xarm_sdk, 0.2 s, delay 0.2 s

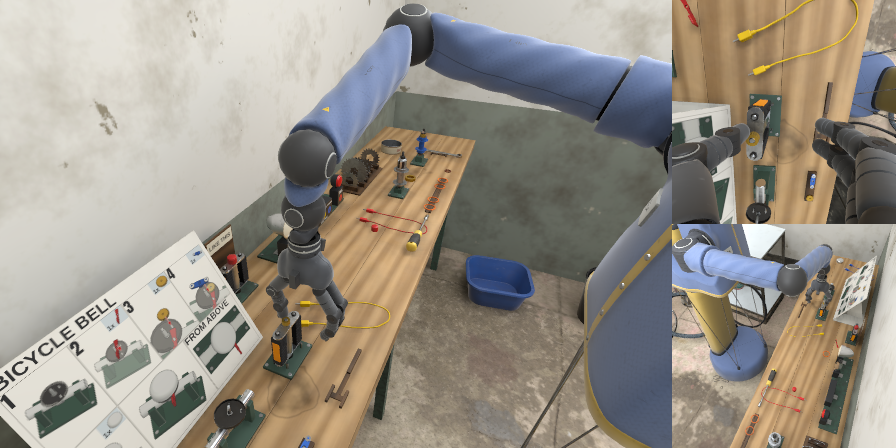R 652 120 130, 0 1 -100, -100 -7 0, 84, tips 0 -57 176, 15 50 178, -15 50 178. Base. Camera 333 610 736, 39 -75 -54, -88 -47 2
arm.set_servo_cartesian([652.4, 119.5, 129.8, 179.9, 0.4, -86.0])
arm.set_gripper_position(471)
arm.move_thumb(0.0, -56.7, 176.4)
arm.move_index(15.2, 50.2, 178.4)
arm.move_middle(-15.2, 50.1, 178.3)
base.move(0.0, 0.0, 0.0)

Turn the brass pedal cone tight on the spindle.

arm.set_servo_cartesian([635.7, 117.7, 129.2, 179.8, 0.3, -85.9])
arm.set_gripper_position(426)
arm.move_thumb(0.0, -48.3, 176.4)
arm.move_index(15.2, 50.0, 178.2)
arm.move_middle(-15.2, 50.0, 178.4)
base.move(-0.1, 0.1, 0.0)
